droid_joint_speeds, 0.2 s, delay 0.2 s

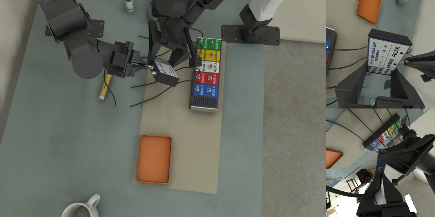R joints 30 -6 103 46 42 -16, 286 -35 213, -2 84 -54, -88 24 41, 7. L joints 66 -17 124 35 98 -111, 265 4 166, 38 -50 -78, -1 -84 54, 60. Camera 614 36 929, -29 -2 -96, -5 100 -1

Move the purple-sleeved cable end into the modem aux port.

[0.16, -0.32, 0.30, -0.05, 0.10, -2.11, 1.00, 0.00, 0.00, 0.00, 0.00, 0.00, 0.00, 0.34]
